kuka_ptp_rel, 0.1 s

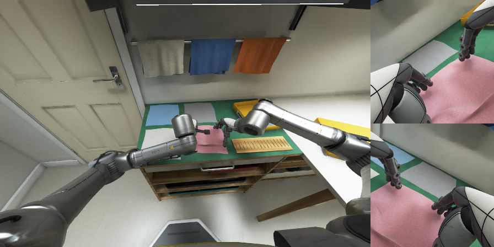R joints 35 66 -38 119 -130 62 -124, 547 -221 38, 0 21 -98, 100 7 2, 104, tips 9 -10 133, 25 112 135, 6 112 136, -12 112 132. L joints 45 16 -61 116 15 -95 74, 548 -82 39, -1 -14 -99, -98 17 -2, 104, tips 9 10 133, 25 -112 135, 7 -112 135, -12 -113 131. Torso joints 663. Base. Head -4 45. Camera 136 -7 563, 70 -4 -71, -6 -100 0

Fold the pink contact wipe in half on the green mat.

R: PTP_REL {A1 1.47, A2 -0.26, A3 -1.24, A4 -0.42, A5 0.16, A6 1.14, A7 -2.43}
R: GRIP(94.1)
R: SET_index({index_x 0.1, index_y -1.3, index_z 0.5})
R: SET_middle({middle_x -0.3, middle_y 1.4, middle_z 0.2})
L: PTP_REL {A1 1.23, A2 -0.04, A3 -0.56, A4 -1.27, A5 1.15, A6 0.39, A7 -1.98}
L: GRIP(91.2)
L: SET_thumb({thumb_x 0.0, thumb_y -1.2, thumb_z 0.2})
L: SET_index({index_x 0.0, index_y 1.2, index_z 0.1})
L: SET_middle({middle_x 0.0, middle_y 1.0, middle_z 0.2})
L: SET_ring({ring_x 0.0, ring_y 3.0, ring_z 0.0})
